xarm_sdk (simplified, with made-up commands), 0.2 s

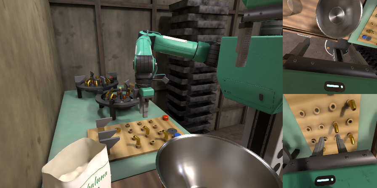R 566 -138 118, 1 -1 -100, 9 100 -1, 34. L 507 278 377, 0 0 -100, 0 -100 0, 110. Base. Camera 828 445 420, -38 -87 -32, -92 40 0
right.set_servo_cartesian([565.7, -138.2, 118.1, -179.7, 0.4, 174.8])
right.set_gripper_position(259)
left.set_servo_cartesian([506.9, 278.4, 376.8, 179.9, 0.1, 0.0])
left.set_gripper_position(850)
base.move(0.0, 0.0, 0.0)

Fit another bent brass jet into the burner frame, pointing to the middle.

right.set_servo_cartesian([559.7, -113.7, 97.3, -180.0, 0.4, 175.5])
left.set_servo_cartesian([506.9, 278.3, 377.0, 180.0, 0.1, 0.0])
